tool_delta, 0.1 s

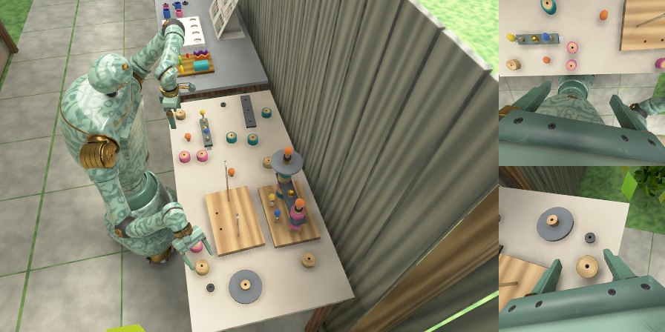R -182 1212 506, 43 77 -48, -75 0 -66, 78. L -304 960 1023, 0 100 0, -3 0 -100, 110. Base. Camera 1309, 0 79 62, 100 0 0

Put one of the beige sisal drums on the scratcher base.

R498500502500500500500 L500500500 B500500500
